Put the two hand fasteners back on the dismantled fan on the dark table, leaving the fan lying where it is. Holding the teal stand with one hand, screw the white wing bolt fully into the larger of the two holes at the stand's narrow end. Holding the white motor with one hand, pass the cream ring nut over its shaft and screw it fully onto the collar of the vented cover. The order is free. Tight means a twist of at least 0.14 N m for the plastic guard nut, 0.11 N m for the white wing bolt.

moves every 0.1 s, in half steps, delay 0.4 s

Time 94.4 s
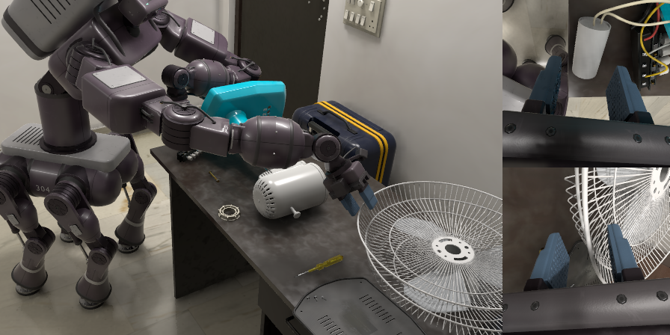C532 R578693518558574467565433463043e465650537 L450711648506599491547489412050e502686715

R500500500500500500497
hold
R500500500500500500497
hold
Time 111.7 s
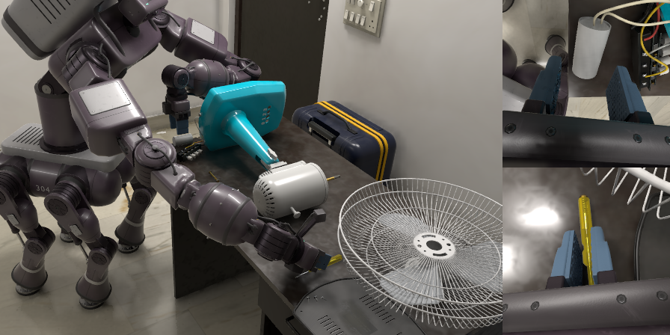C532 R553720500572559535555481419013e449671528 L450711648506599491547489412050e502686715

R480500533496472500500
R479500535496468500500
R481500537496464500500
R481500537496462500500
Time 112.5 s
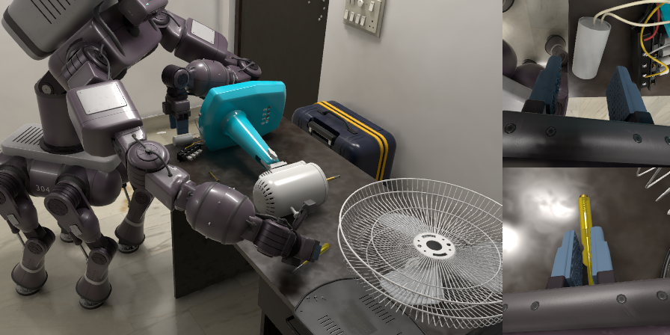C532 R548720510559561553577476441013e447671526 L450711648506599491547489412050e502686715

R495500517497482499500
R497502510498490501500
R497502503500496500500
R500502500500498500500
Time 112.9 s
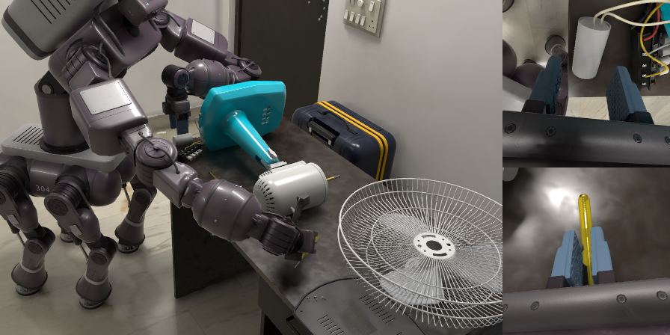C532 R545720516547562563588474460013e450670529 L450711648506599491547489412050e502686715

hold
hold
R500500500
hold
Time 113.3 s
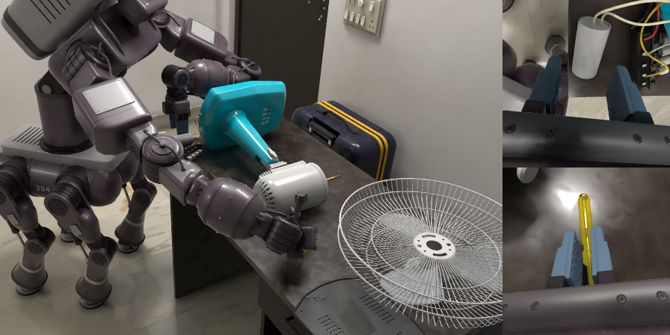C532 R544720518541562566591473469013e453670531 L450711648506599491547489412050e502686715

hold
hold
hold
R500500500500500500511
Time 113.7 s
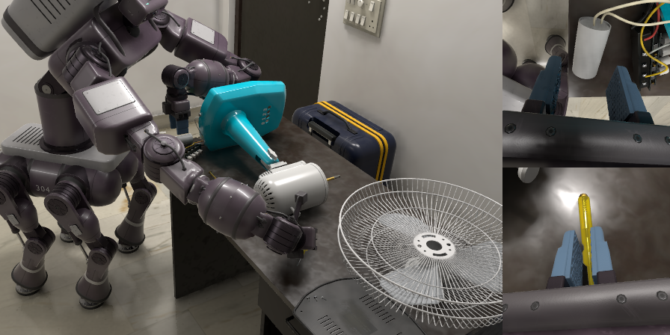C532 R544720518541562567591473469013e453670531 L450711648506599491547489412050e502686715

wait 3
R500504500
hold
R496492495 L496498495499500503500e504494492
R489470487 L487494483498500505500e511482477
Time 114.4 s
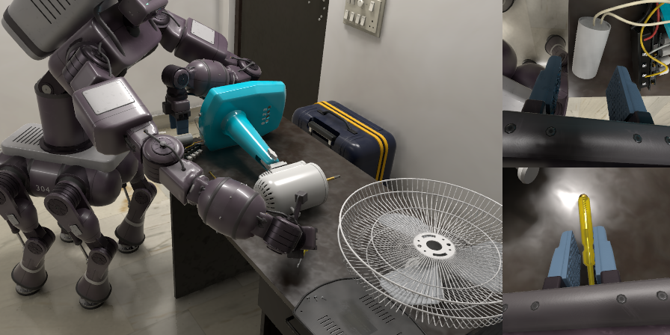C532 R544720518541562567591473469024e453670531 L450711648506599491547489412050e502686715

R475452484502502499500 L483492476498500505500e515472467
R457452488506506500500e421478435 L481490477496500506500e514470467
R442462494510508498540 L484494478496500506500e511474472
R430468502515512499540 L484494478496500506500e507482474
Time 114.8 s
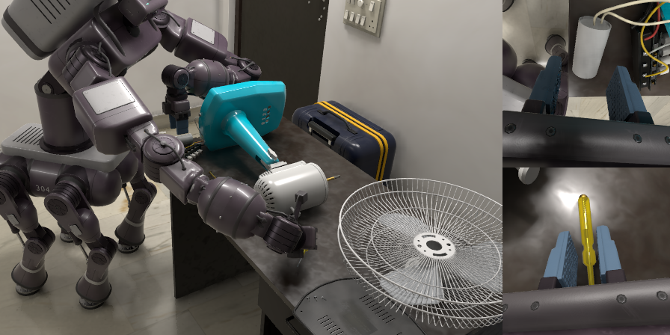C532 R544720518541562567591473469024e453669531 L450711648505599491547489412050e502686715

R420470514520518497540 L484492478498500505500
R414478527525522497540e376466446 L485492482498500505500
R418486537529524498539e387460459
R423494541529524498500e402462470 L499500498
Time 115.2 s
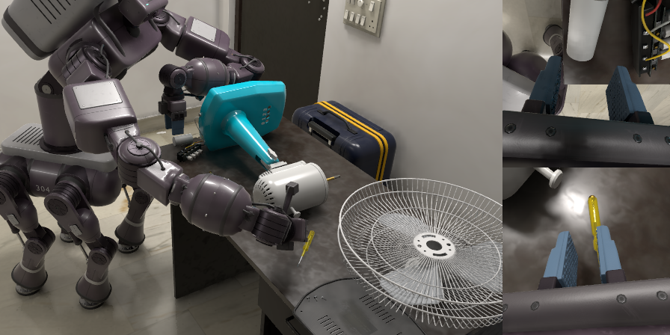C532 R536711516544560567590474465024e438665519 L446710643502599488547489413050e505680709

R430500543528524496500
R437504544526522497500
R441506549525522497500 L500500500
R443508553525522497500
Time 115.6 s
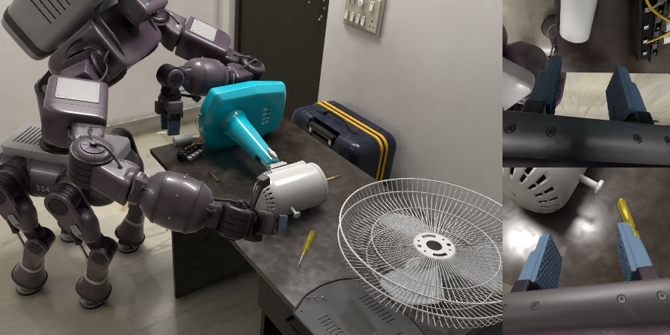C532 R518705522556546568582480446071e409657506 L443708640498599486548489413050e505679705

R444512561525520497500e440506499
R446516569523518498500e437532504
R455516568519516499500e441544507
R465514555513510500500
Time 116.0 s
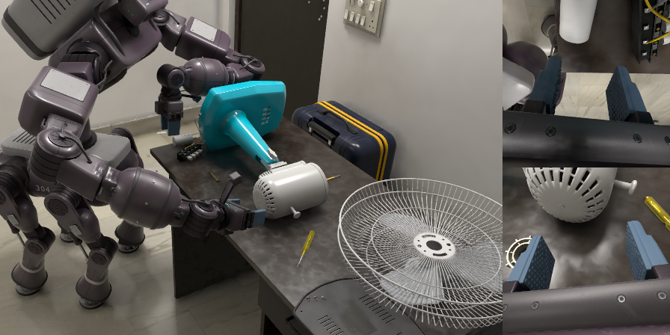C532 R507706530567534566572488432078e397653504 L443708639498599486548489413050e505679705

R481508537506504498500
R492504518
hold
hold
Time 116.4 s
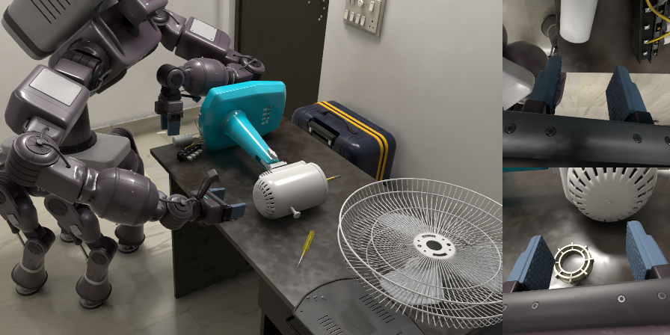C532 R495709545577522560561499421078e382660505 L443708639498599486548489413050e505680704

L500500500
Le508480497
Le520450491
Le527428486
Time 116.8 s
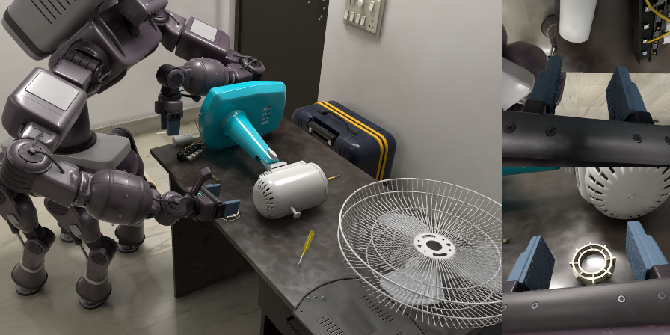C532 R493710548578521559561500420078e381662506 L443708639498599486548489413050e505680704

Le524422483
L501500502e521420482
Le516418479
Le513420478
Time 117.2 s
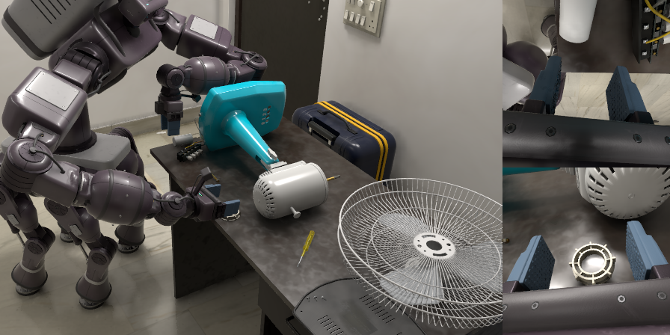C532 R493710548578521559561500421078e381662506 L443708639499599486548489413050e508671703

L500500500e508420476
Le505420473
L503500501502500499500e500420472
Le498418471
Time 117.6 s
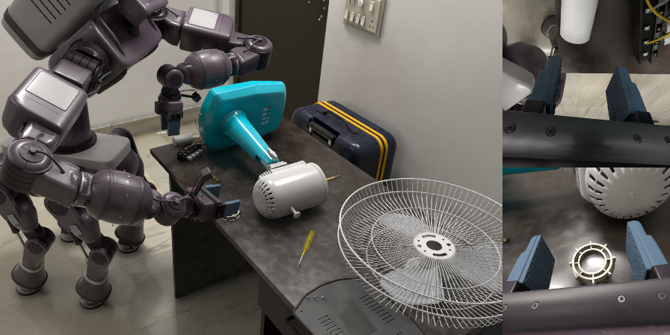C532 R493710548578521559561500421078e381662506 L443708639499599486548488413050e511659700

Le493420469
Le488422466
L501500502e484424468
Le481422466
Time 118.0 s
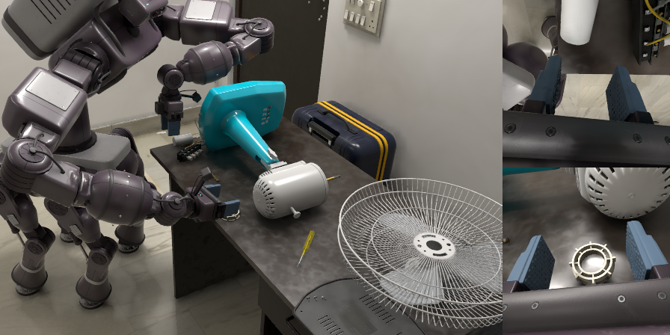C532 R493710548578521559561500421078e381662506 L444708639499599486547488413050e512638693

Le476426464
Le474434465
hold
L501500502
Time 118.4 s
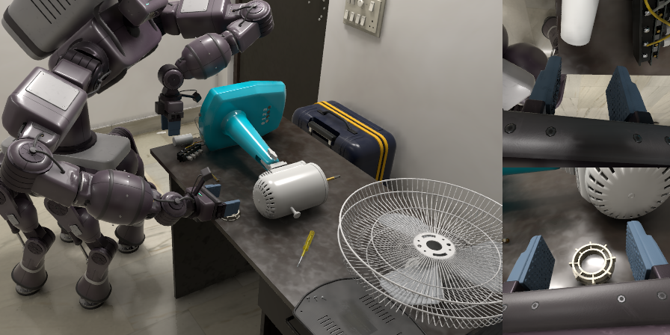C532 R493710548578521559561500421078e381662506 L443708639499599486547488413050e510626687

R500500500
hold
hold
R507510506 L499486473e501508497
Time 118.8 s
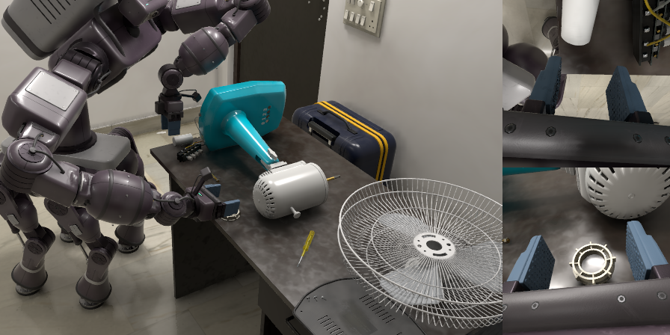C532 R493710548578521559561500421078e381662506 L443708639499599486547488413050e506614681

R512522510 L499472445e506524498
R515528512 L506458423e509538501
R512532510 L516452417e506530498
R512530509 L531452412496498495500
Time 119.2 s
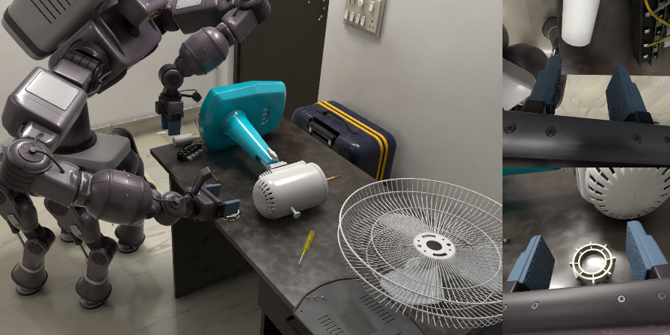C532 R494710549578521559561500421078e381662506 L443707638499599486547488413050e506614681

R507528506 L546458411492498490500
R503522503 L563466415488496485500e498506494
R503516503500500500494 L573472420484494480500e501512497
R503510501 L581480424481494477500
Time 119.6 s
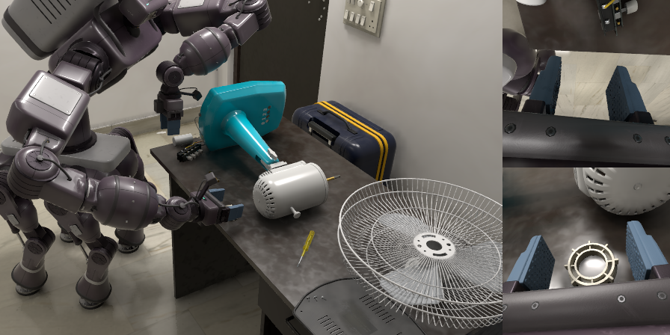C532 R496717551578521559561500421078e384669507 L447698621500599486548488413050e507619680

L583480425480494475500
L587482430480492473500
R500502500501500502500 L592486432479492472500e494492489
R498502501501500502494 L593488434479492472500e493492488
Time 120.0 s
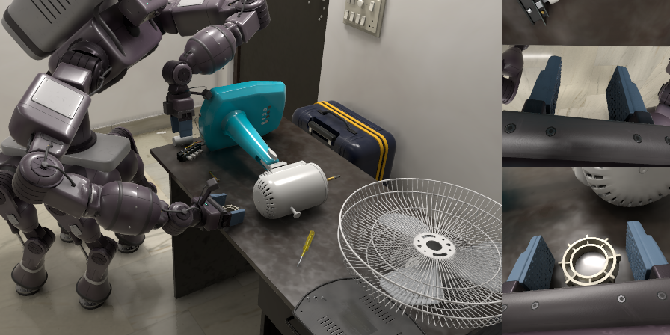C532 R497720552578521559561500421078e385671508 L459692606511597478548476416050e506619679

L596488437477494472500
R498502501500500500494 L598492441476494470500
L599496444476492470500
R501502502501498502494 L592502449479492472500e500524487
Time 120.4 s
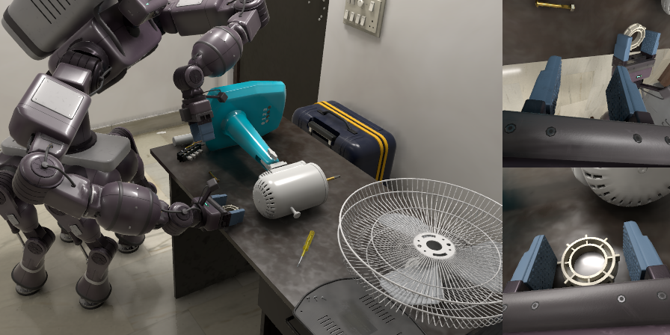C532 R497720551578521559561500421067e385672508 L477688592530589466546455423050e505618677

L584510456480494475500e499526485
R500502500501500502494 L567520469484496480500e500530487
L549522478488498485500e499526492
L526516488493498492500
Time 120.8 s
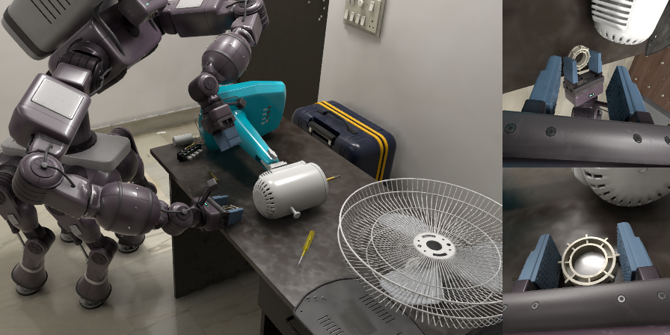C532 R497720552578521560561499421060e385672508 L500687579551573455538434435050e505621675

hold
hold
hold
R498478494500500500507 L509510497500500500504
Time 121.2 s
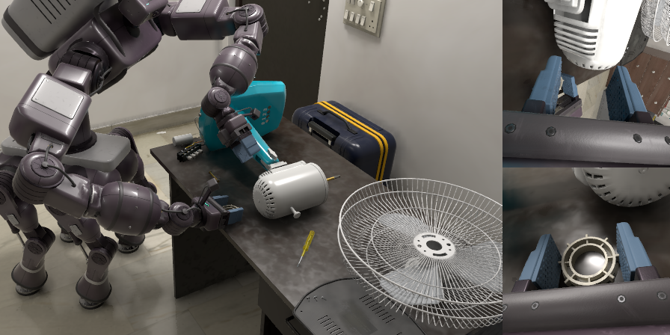C532 R497720552578521560561500421060e385671508 L511690574559564450532425442050e505626673

R500456483 L520522491
R520444456 L525528487501498497500
R540450430 L525528487
R554448416 L524526485
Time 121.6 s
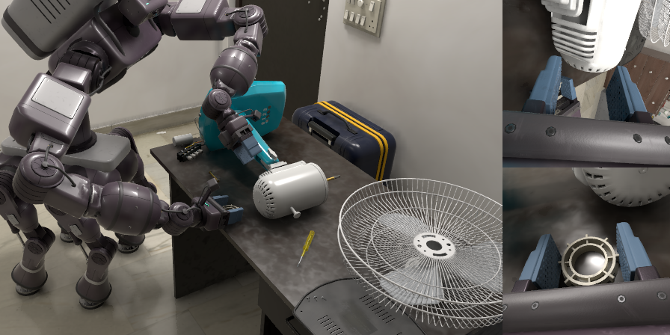C532 R497719551578521559561500421060e385670508 L512691573560563450532425443050e505627672

R560446420e550456492 L525524487499500498500
R566446431496502506500 L519518487
R570446440489504510500 L514514491499498498497
R571448457484506514500e551458500 L507508495
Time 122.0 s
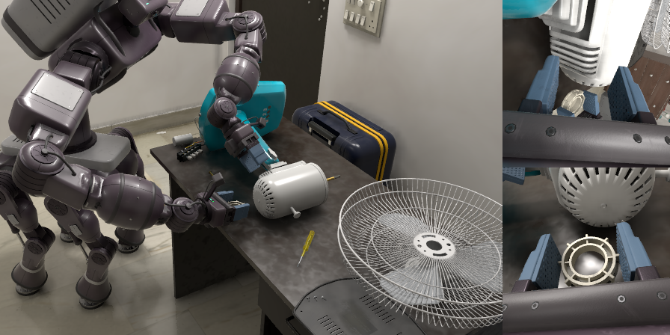C532 R504708539577521560561500421060e390661505 L517697571561563451532425442054e504632670

R570450470481508518500e550468503 L502502499500500500500
R569456485480508520500e555474505
R566458499478508521500e554474508 L500500500500500500497
R564462511476510522500e555480510
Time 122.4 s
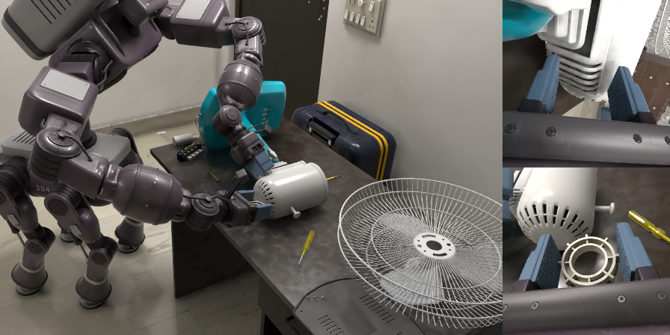C532 R518696526577530557560499420060e402651505 L520700569562562452531424443054e503635668

R559466521476510522500e555486512 L500500500500500500497
R557472528477510523500e559488515
R556472537475508524500 L500500500500500500497
R553474545473510525500
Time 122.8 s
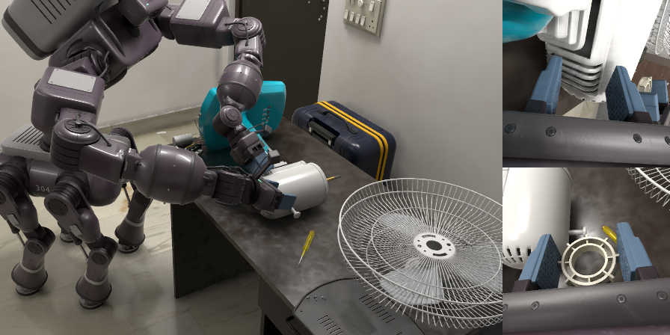C532 R532688525574549546555494417060e413646506 L520700569562562452531424443049e503635668

R551480552472510527500 L500500500500500500497
R548484555470510528500
R543486559470512528500 L500500500500500500497
R539488560471512526500 L500500500
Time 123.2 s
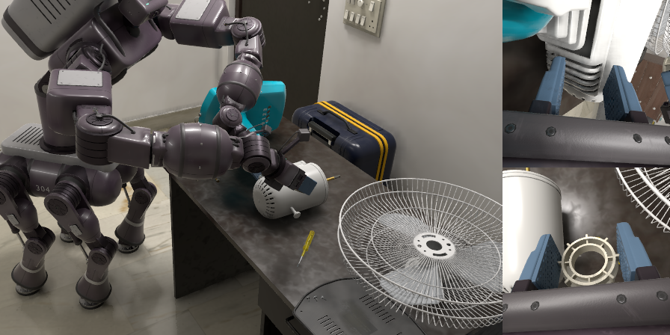C532 R542683531568566533552489415060e423645509 L520700569562562452531424443043e503635668

R537490565471510526500 L500500500500500500497
R534492569472510527500
R531494574472510527500 L500500500500500500497
R531496578471510526500
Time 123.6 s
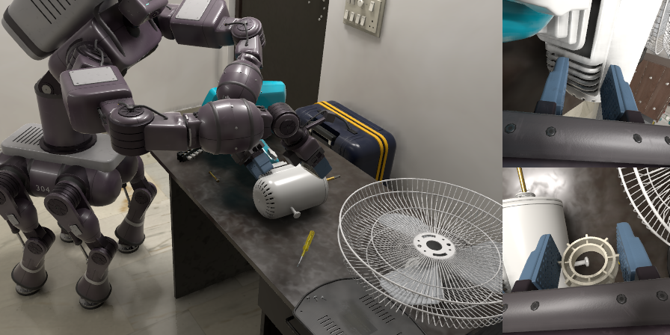C532 R553679544553584510547480414060e444642518 L520700569562562452531424443037e503635668

R529502585471510526500 L500500500500500500497
R527504592472510527500e586482607
R524508595473510525500e577480612 L500500500500500500497
R523510596478508521500e567482612
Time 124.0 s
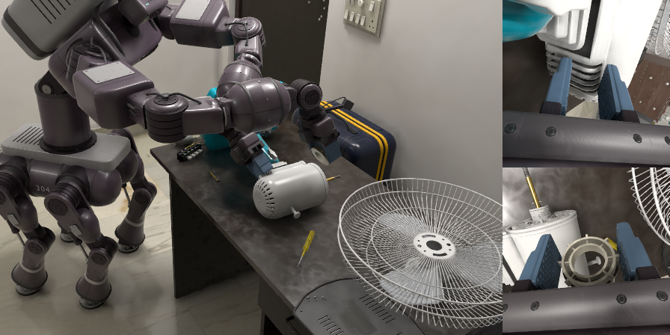C532 R559678559536593489545472415060e462640533 L520700569562562452531424443031e503635668

R517514586484506514500 L500502500500500500497
R512514568492502507500
R507508542497500503500 L500502500500500500497
R502506518
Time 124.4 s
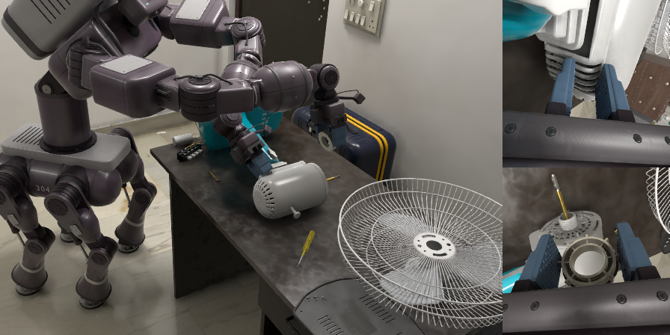C532 R565679579518593469545464418060e478636556 L520700569562562452531424443025e503635668

R501502504 L502502499501500502497
hold
L502502499500500500497
R500502500
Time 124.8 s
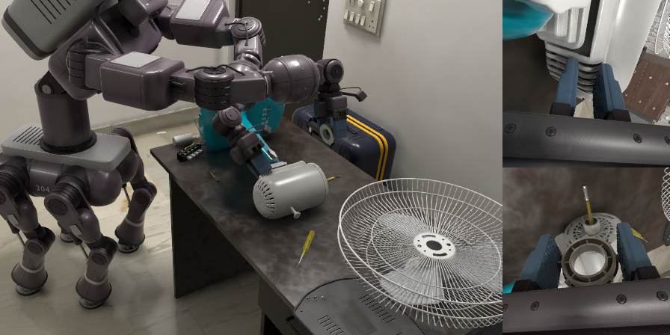C532 R566681589514593465546463419060e482637565 L520700569562562451531424443020e503635668

L504502499500500500497
hold
L504502499500500500497
hold
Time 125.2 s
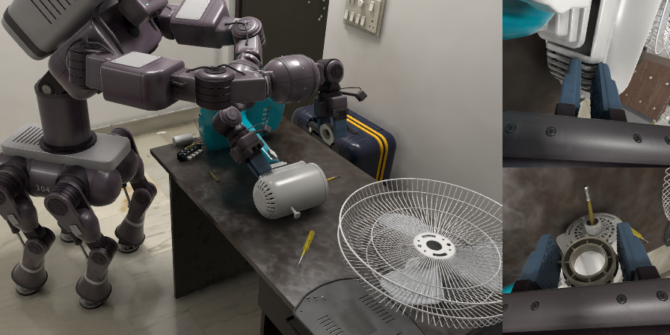C532 R566681589514593465546463419060e483637565 L520700569562562452531424443014e503635668

L504502499500500500497
hold
hold
R504502499 L502500499500500500536
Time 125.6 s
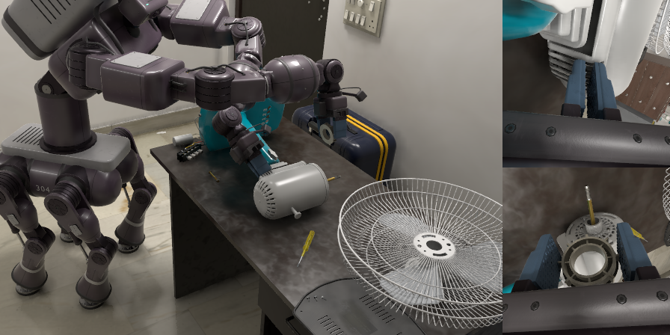C532 R566681589514593465546463419060e483637565 L520700569562562452531424443007e504635668

R515516499502500499500
R528532496503498497500 L503500497
R537544495505498496500 L503500497
R538548494506496493500 L503502497
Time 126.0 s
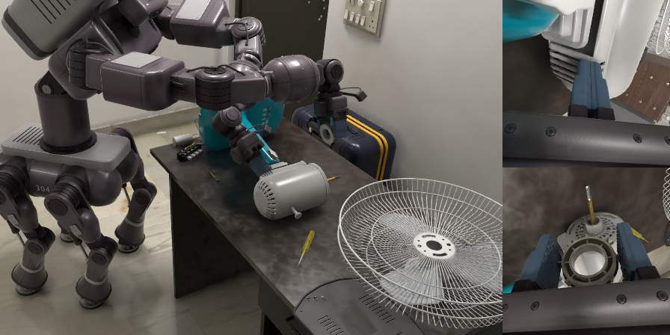C532 R567681589514593465546463419060e483637566 L520700569562562452531424443000e504635669

R536550493508496493500 L504498494
R531548493508496493500 L504498494
R521532494506498493500e504510516
R508514499e502490506
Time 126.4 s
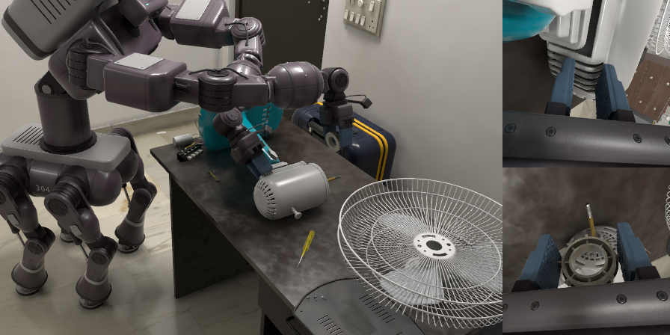C532 R573689588516594469546465419060e485641571 L520700568562562452532424443036e503635668

Re502478499
Re503478501
Re503480503
R505510496502500499500 L500500500500500500497
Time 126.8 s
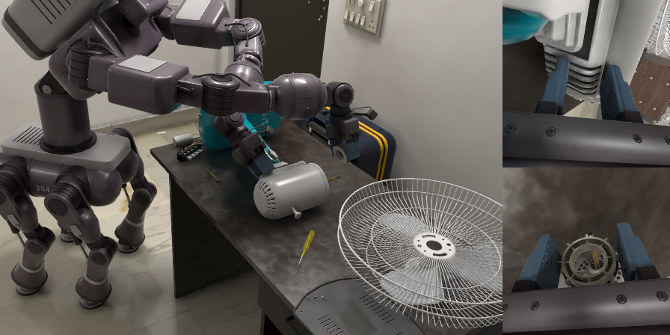C532 R578696587521594473546466418060e485644575 L521700568562562452531424443036e503635668

R514528493505498496500
R519552489507496495500
R519560487507496495500e502532516 L502504499
R512548485507498495500e501520508 L500500500500500500497
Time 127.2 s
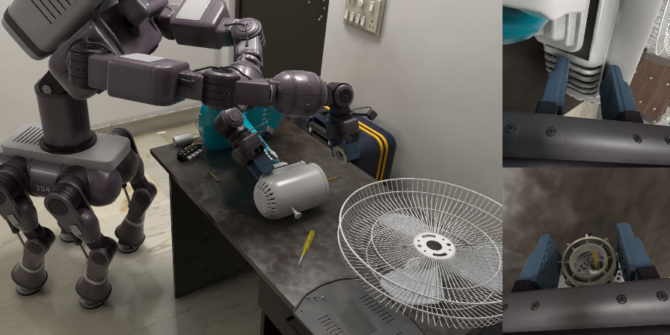C532 R578696587521594473546466418060e486640575 L521700568562562452531424443036e503635668

R503536486505498496500e497510499
R492528484e496506482 L502502499500500500497
R483516483497500503500e493498475
R475504484495504508500 L502500499499500498497
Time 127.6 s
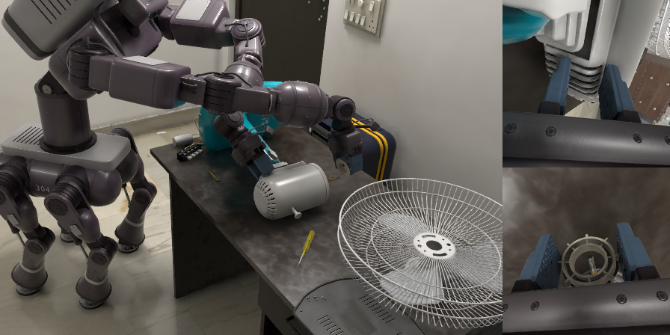C532 R581706584524594478547468418060e486646578 L521700568561562452532424443030e503635668

R467504480490506519500
R461504476487508524500 L502502499500500500497
R461504476486508524500
R462504478486510524500 L501502497500500500497
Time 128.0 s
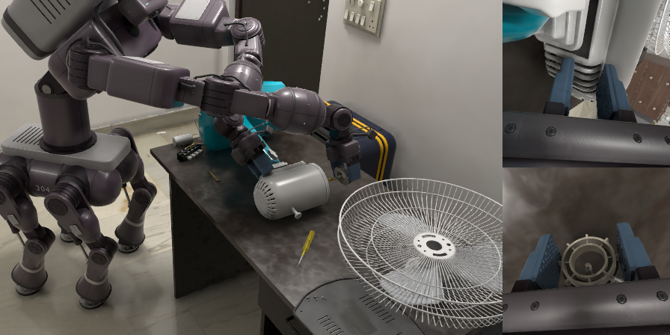C532 R578710581523595477547469418060e485646574 L521700568562562452531424443024e503635668

R465506481486510524500
R475504484490508521500 L502502499500500500497
R486502490
L504502499
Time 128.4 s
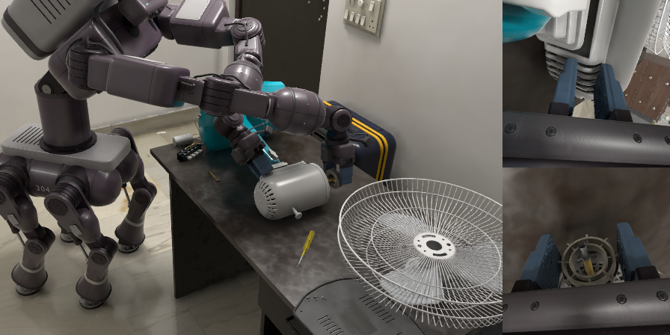C532 R571711577508595469547469418060e485646574 L521700568562562451531424443019e503635668

R500500500498500501500
hold
hold
R496504495500500500504
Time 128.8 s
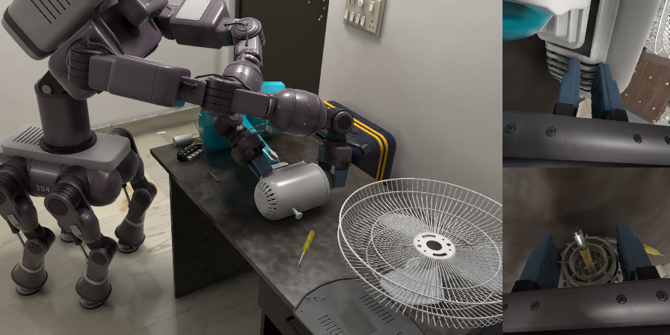C532 R567712574496593463547470417060e486647577 L521700568562562451531424443016e503635668

R493506492
R488504491
R487502494
R489500493
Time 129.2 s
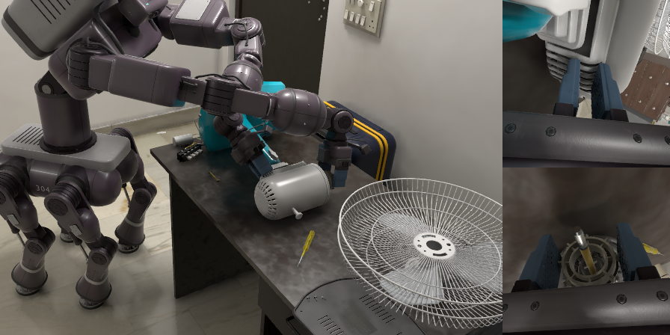C532 R567712574495593463547469417060e486648578 L521700568562562451531424443016e503635668

R492500495497500499500
R496502495486500492500
R498500494476500486500
R498500494468502482500e502480499
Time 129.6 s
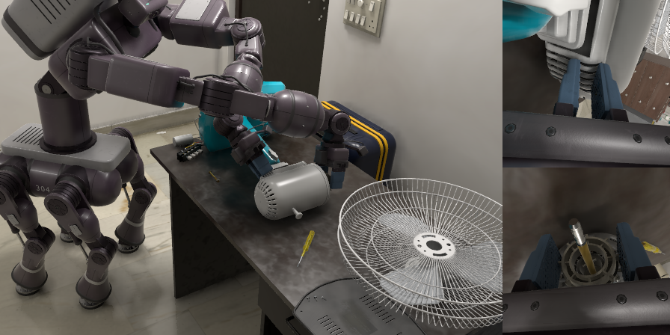C532 R564712572495593462547469418061e485646572 L521700568562562452531424443016e503635668

R498500494466504483500
R496502495466502483500
R496502495467502480500
R496502495467502480500
